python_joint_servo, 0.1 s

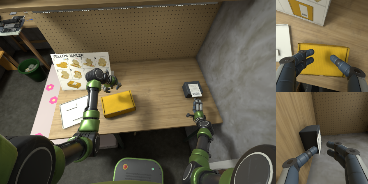R joints 30 -3 69 45 -31 -61, 577 -380 94, 100 -1 -5, 5 -1 100, 23, tips 0 -21 145, 12 20 147, -12 20 147. L joints 6 11 89 37 -82 101, 595 216 171, 16 6 -98, 35 -94 0, 40, tips 0 29 146, 12 -28 147, -12 -28 147. Torso joints 784. Base. Camera 101 5 974, 51 4 -86, 7 -100 0
right.servo_j([0.519, -0.048, 1.200, 0.785, -0.538, -1.069])
right.gripper.move(0.023)
right.move_thumb(0.000, -0.021, 0.145)
right.move_index(0.012, 0.020, 0.147)
right.move_middle(-0.012, 0.020, 0.147)
left.servo_j([0.107, 0.197, 1.558, 0.639, -1.423, 1.770])
left.gripper.move(0.040)
left.move_thumb(0.000, 0.029, 0.146)
left.move_index(0.012, -0.028, 0.147)
left.move_middle(-0.012, -0.028, 0.147)
torso.move(0.784)
base.move(0.000, 0.000, 0.000)

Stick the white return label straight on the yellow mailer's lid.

right.servo_j([0.581, 0.012, 1.088, 0.958, -0.504, -1.259])
right.gripper.move(0.024)
left.servo_j([0.107, 0.196, 1.560, 0.639, -1.424, 1.771])
